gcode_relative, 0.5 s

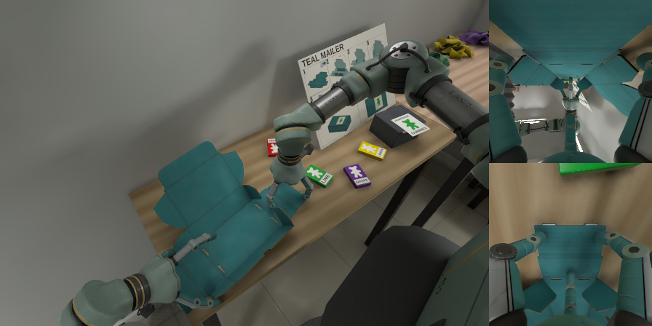R 471 -153 17, 0 0 -100, -86 52 1, 88, tips 0 -51 147, 44 25 146, -47 27 147. L 476 152 54, -1 -83 -55, 87 26 -41, 142, tips 0 101 134, 82 -47 139, -63 -36 147. Base. Camera 200 252 675, 49 -46 -74, -71 -70 -4

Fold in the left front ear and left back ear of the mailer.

T1 G91 G1 X0.0 Y0.0 Z0.0 A0.0 B0.0 C0.0 S91.3
T1 M100 (middle) 3.2 -1.3 0.4
T2 G91 G1 X0.6 Y-2.2 Z-4.1 A2.4 B0.1 C0.0 S142.1
T2 M100 (thumb) 0.0 -9.7 7.3
T2 M100 (index) -6.6 3.9 4.0
T2 M100 (middle) 5.4 3.9 0.4
